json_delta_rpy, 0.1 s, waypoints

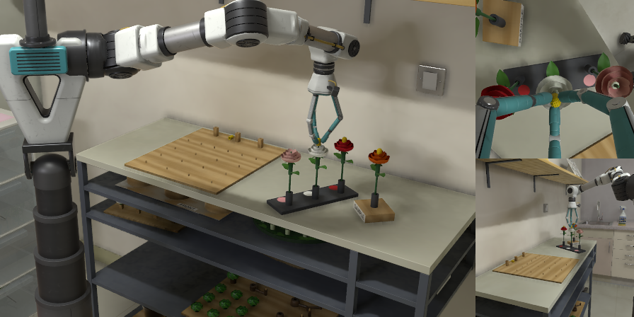R 23 -775 206, 0 1 -100, 37 93 1, 9, tips 0 -10 199, 10 6 200, -10 6 200. Base. Camera -1778 -198 927, 91 -17 -39, -18 -98 1

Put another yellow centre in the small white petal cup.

{"arm": {"position": {"x": 1.1, "y": -0.7, "z": -7.5}, "rotation": {"roll": 0.5, "pitch": -0.3, "yaw": 0.0}, "grip": 0.00, "thumb": {"thumb_x": 0.0, "thumb_y": 7.2, "thumb_z": -2.2}, "index": {"index_x": -11.8, "index_y": -6.0, "index_z": -4.6}, "middle": {"middle_x": 12.1, "middle_y": -6.2, "middle_z": -4.6}}, "base": {"forward": 0.0, "left": -0.1, "turn_left": 0.0}}
